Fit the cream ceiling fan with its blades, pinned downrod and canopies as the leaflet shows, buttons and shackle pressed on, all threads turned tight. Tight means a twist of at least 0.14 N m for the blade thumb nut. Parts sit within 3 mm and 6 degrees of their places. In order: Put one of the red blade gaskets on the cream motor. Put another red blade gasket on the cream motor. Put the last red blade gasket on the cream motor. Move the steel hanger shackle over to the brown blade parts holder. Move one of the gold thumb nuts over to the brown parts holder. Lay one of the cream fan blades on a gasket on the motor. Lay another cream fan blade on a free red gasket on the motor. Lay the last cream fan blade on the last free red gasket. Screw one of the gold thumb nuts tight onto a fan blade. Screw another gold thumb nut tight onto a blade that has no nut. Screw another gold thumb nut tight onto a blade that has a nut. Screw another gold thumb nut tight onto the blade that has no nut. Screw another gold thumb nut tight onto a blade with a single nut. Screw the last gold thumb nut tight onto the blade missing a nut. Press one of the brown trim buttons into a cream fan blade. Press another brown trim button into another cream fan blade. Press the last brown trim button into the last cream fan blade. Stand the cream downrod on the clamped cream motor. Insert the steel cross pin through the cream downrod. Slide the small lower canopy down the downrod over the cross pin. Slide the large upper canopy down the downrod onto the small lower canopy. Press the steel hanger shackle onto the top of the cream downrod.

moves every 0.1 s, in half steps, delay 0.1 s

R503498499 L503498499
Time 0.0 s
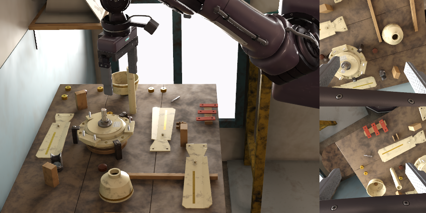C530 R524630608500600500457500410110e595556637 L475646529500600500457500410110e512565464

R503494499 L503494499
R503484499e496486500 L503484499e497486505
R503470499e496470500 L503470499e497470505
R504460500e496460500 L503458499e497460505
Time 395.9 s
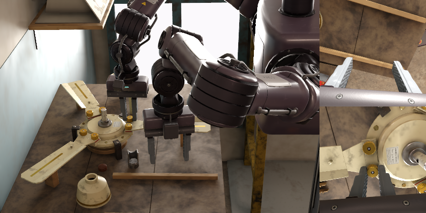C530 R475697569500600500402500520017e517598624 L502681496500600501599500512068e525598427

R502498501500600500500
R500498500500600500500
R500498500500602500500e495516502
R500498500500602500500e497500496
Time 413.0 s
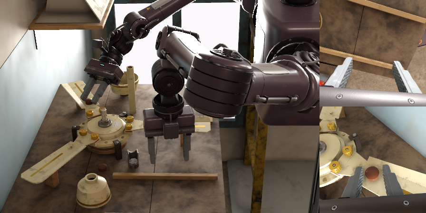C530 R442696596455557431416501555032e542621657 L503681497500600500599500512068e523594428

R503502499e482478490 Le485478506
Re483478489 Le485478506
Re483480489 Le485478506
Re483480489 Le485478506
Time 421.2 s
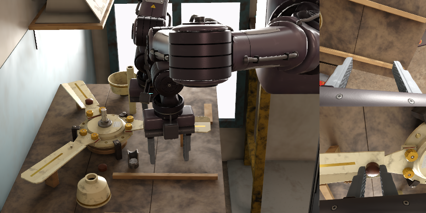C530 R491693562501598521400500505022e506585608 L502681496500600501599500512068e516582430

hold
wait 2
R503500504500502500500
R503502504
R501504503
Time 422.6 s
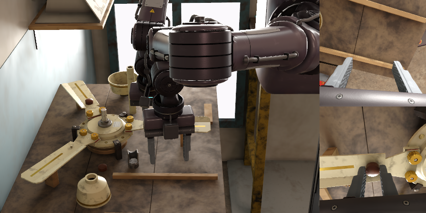C530 R492696563501598521400500506022e505587607 L502681496500600501599500512068e516582430

hold
R502500501
hold
hold
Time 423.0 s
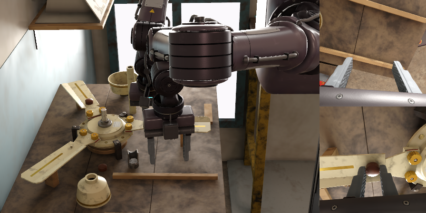C530 R491696563501598521400500506022e505587607 L502681496500600501599500512068e516582430

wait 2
R502502501
R502506501
R502508501
R502512501
R504516502
R502518501
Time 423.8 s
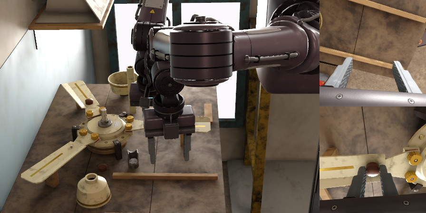C530 R492696563501598521400500506022e505587607 L503681496500600501599500512068e516582430

hold
hold
R502514501
R502510501
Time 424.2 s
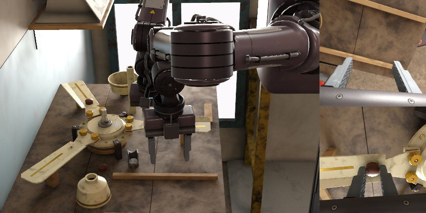C530 R492696563501598521400500506022e505587607 L503681496500600501599500512068e516582430

R502506501
R502502501499500502511
R502500501
hold
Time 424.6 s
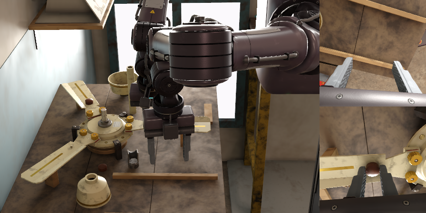C530 R492696563501598521400500506022e505587607 L502681496500600501599500512068e516582430

hold
hold
hold
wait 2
R502488501
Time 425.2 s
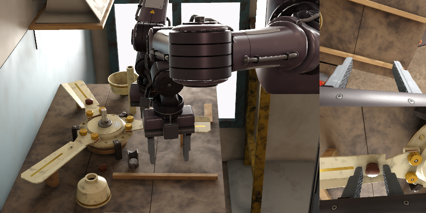C530 R491697563501598521400499506033e505587607 L502681496500600501599500512068e516582430

R499478497500502500500
R491472491498512504500
R483470482495522509505
R468478471491538513500
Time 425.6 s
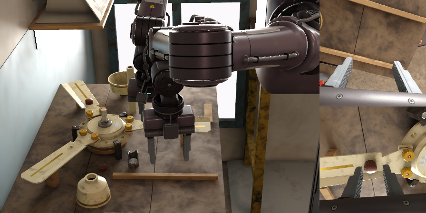C530 R490692561500598520401497512033e506585608 L502681496500600501599500512068e516582430

R455490462488552518500
R447500455484562521500
R443504446482568520500
R442510443481570519500
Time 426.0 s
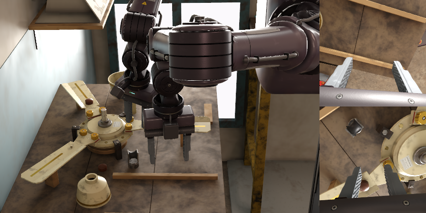C530 R479690552493599511416488552038e505587607 L502681496500600501599500512068e516582430

R440514443479570518500
R441520445476568514500
R447526451477564513500
R457532461481552510500
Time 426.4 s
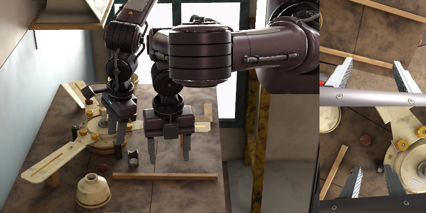C530 R467693540486599502450491586038e503596602 L502681496500600501599500512068e516582430

R465532472485536508500
R479526484491520504500
R491518495496510503500
R498510499
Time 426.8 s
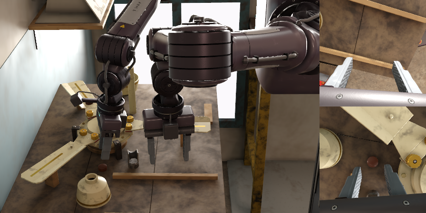C530 R459701533480598496479500598038e502604597 L502681496500600501599500512068e516582430

hold
R504498502
hold
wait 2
R499512502
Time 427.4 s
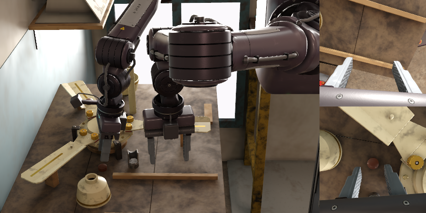C530 R458702533480598496480500598038e502605597 L502681496500600501599500512068e516582430

R497526501
R497532501
R495530502
R497530501
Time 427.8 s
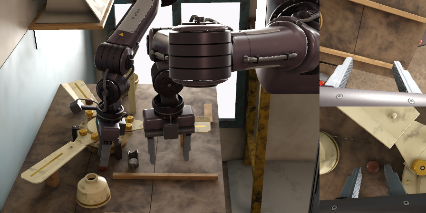C530 R458706533480598496480500598038e503607595 L502681496500600501599500512068e516582430

R498524499
R499512502
hold
hold
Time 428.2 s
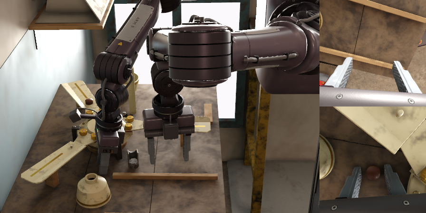C530 R456712533480598496480499598038e503611594 L502681496500600501599500512068e516582430

R502498501497500501474
hold
R504498502500500500500
R504498502
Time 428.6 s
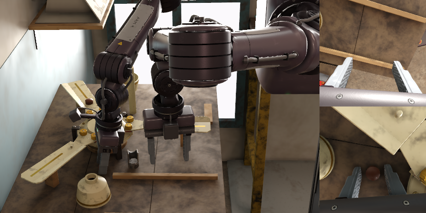C530 R456712533480598495480501598034e503611594 L502681496500600501599500512068e516582430

hold
hold
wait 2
R505486503
R507470504e498478504
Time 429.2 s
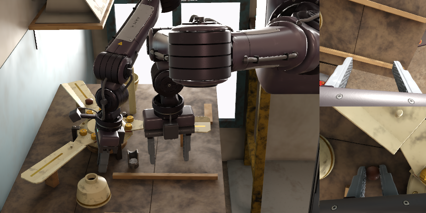C530 R456712533480598496480500598022e503611594 L502681496500600501599500512068e516582430

R508450502500506500500
R506436501500512500500
R491434504501526498500
R471438507501540498500
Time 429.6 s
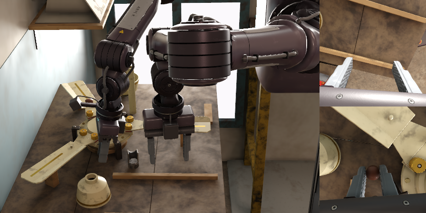C530 R457702533479598496484500599022e502604596 L502681496500600501599500512068e516582430

R452452508501548498500
R439466512502550501500
R436486513501540503500
R442500514499526502500
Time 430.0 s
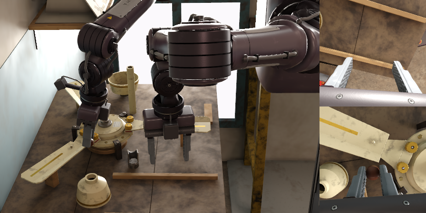C530 R447691535480598504519499598022e502602589 L502681496500600501599500512068e516582430

R458508514499514502500
R475510512
R490506506
hold
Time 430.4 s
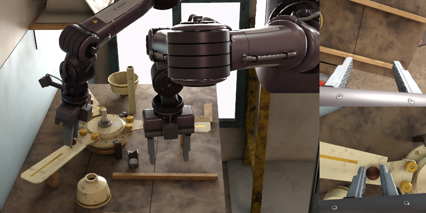C530 R437692537481598507532500595022e503604581 L502681496500600501599500512068e516582430

hold
hold
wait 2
R504498505
hold
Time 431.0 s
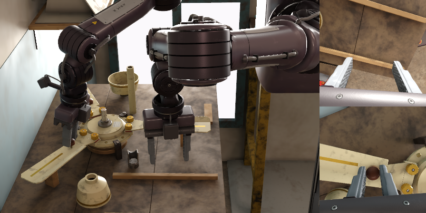C530 R436693537480598506531500595022e503604580 L502681496500600501599500512068e516582430

R504498505
R505498503
hold
hold
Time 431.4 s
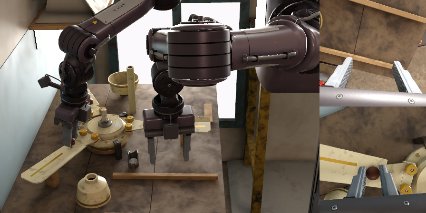C530 R437693537480598506531500595022e503604581 L502681496500600501599500512068e516582430

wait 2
R503500504
R503504504
R505506503
R505506503
R503504504
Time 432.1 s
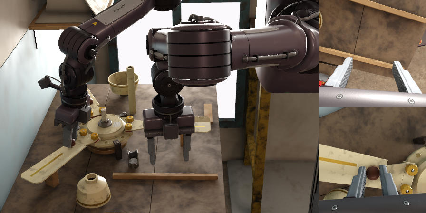C530 R437694537480598506531500595022e503605581 L502681496500600501599500512068e516582430

R504504502
R504506502
R504508502
R504506502
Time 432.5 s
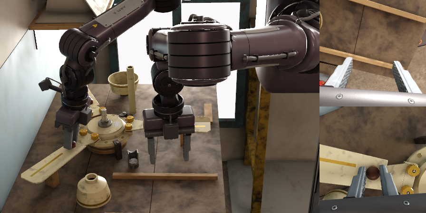C530 R437695537480598506531500595022e503606580 L502681496500600501599500512068e516582430

hold
R504498502
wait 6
R504502505
R504506505
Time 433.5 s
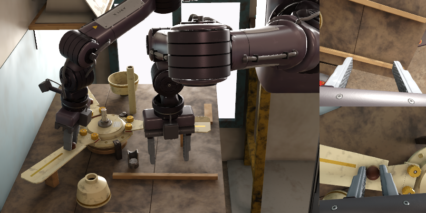C530 R436696537480598506531500595022e503606580 L502681496500600501599500512068e516582430

R504508505
R504512502
R504516502
R503516504
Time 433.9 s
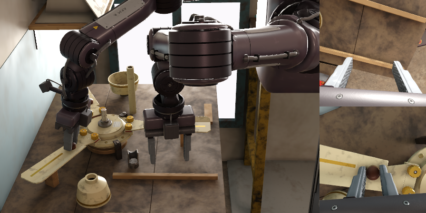C530 R437696537480598506531500595022e503606580 L503681496499600501599500512068e516582430

R503518504
hold
hold
R503514504
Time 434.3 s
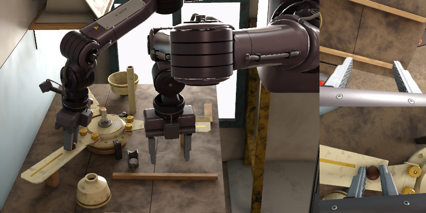C530 R437696537480598506531500595022e503607579 L503681496499600501599500512068e516582430

R503508504
R503504504
R504500502500500500511
hold
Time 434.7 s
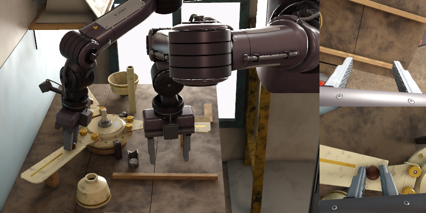C530 R437696537480598506531500595022e503607580 L502681496500600501599500512068e516582430

hold
hold
hold
hold
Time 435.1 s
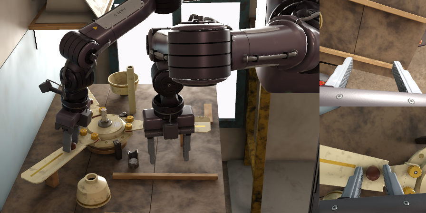C530 R436697537480598506531500595033e503606580 L502681496500600501599500512068e516582430

R504496505
hold
hold
hold
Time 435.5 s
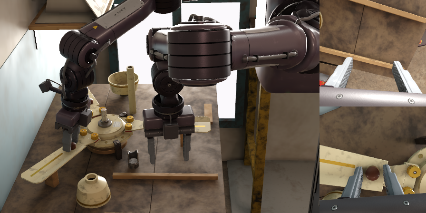C530 R437696537480598506531500595033e503606580 L502681496500600501599500512068e516582430

R505488503500502500500
R509476505500506500500
R517466514496518500500
R529460527493536501511
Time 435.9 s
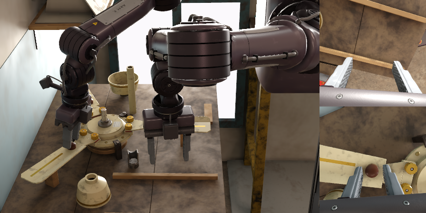C530 R437694538480598507533500594033e503605581 L502681496500600501599500512068e516582430

R542460541488554501500e497484569
R554466547486570501500e499472577
R557468554484578500500e507456575 Le498502504
R560472557484582500500e512450570
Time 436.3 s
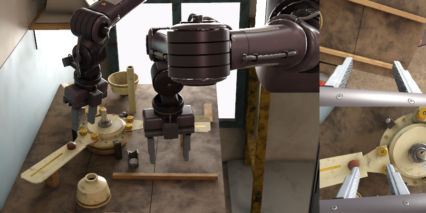C530 R447685547482598506572509568044e502600597 L502681496500600501599500512068e516582430

R561472563485586499500e518444567
R560472566486586497500e525442563
R557474572486584497500e531448565
R555474575486584497500e537462570
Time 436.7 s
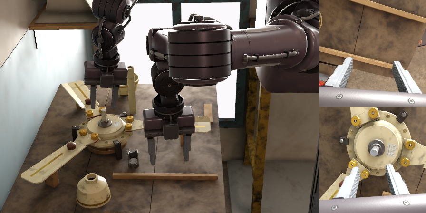C530 R460679561486599505599514509044e507587614 L502681496500600501599500512068e516582430

R550472580488586496500e541474572
R547470582489586494500e543480567
R539470583489586494500e548480562
R535472583491586495500e551480557
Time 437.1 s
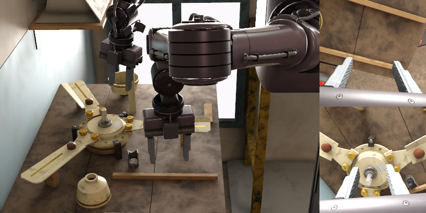C530 R470673578491600503584509446044e516580630 L502681496500600501599500512068e516582430

R524472581494584494500e546490550
R516474579494584494500e541500543
R510478574495580493500e534492530
R505482566497570494500e527492521
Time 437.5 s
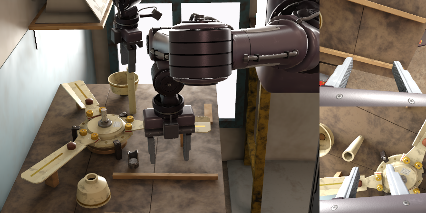C530 R475667596496600501533502406044e528578643 L502681496500600501599500512068e516582430

R500492550497554496500e516502516
R502502535499538497500
R501508519501522498500
R501510507
